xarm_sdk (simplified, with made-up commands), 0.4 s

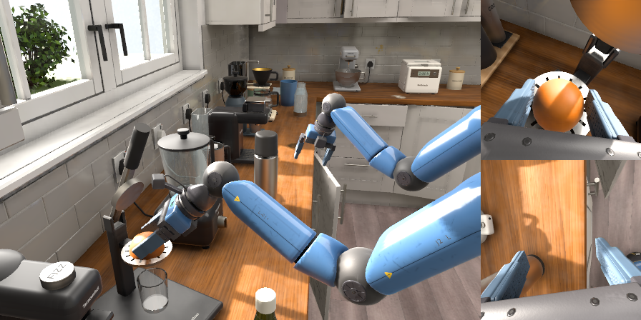R 635 -419 167, 34 -12 -93, -86 -45 -26, 94. L 749 289 203, 65 41 -64, 53 -85 0, 71. Camera 213 767 671, 48 -79 -38, -86 -51 -2
right.set_servo_cartesian([635.5, -418.5, 167.3, -164.6, -15.1, -66.5])
right.set_gripper_position(850)
left.set_servo_cartesian([749.4, 288.7, 202.7, 179.9, -50.3, 31.9])
left.set_gripper_position(645)

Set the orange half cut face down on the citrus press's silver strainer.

right.set_servo_cartesian([636.2, -418.4, 167.0, -164.7, -15.1, -66.5])
left.set_servo_cartesian([749.8, 288.7, 200.3, 180.0, -49.8, 31.8])
left.set_gripper_position(850)
